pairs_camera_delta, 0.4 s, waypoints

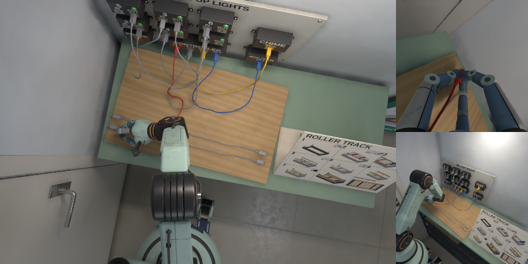R -287 2 1085, -85 3 52, -24 -91 -34, 6, tips 0 -12 147, 5 3 145, -12 10 147. Base. Camera 2015, 2 -8 -100

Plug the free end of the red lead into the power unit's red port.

position x=+8 y=-19 z=-19 rotation rx=-6.1 ry=-1.2 rz=+15.5 grip=-6 thumb thumb_x=+0 thumb_y=+3 thumb_z=-1 index index_x=+1 index_y=+1 index_z=+1 middle middle_x=+4 middle_y=-5 middle_z=-2 | base forward=+0 left=+0 turn_left=+0.0
